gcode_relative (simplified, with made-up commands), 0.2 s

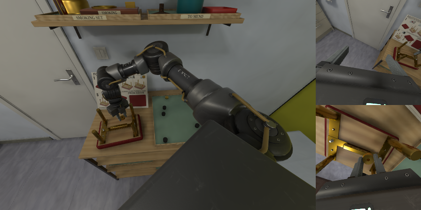R 565 -149 958, 0 0 -100, 13 -99 0, 31. L 473 393 1265, 79 -17 -59, -27 -96 -9, 110. Base. Head -41 46. Camera 111 -52 1490, 52 -45 -72, -66 -76 0

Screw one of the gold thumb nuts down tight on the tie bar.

T1 G91 G1 X17.5 Y43.8 Z-5.8 A-0.1 B0.3 C0.5 S0.2
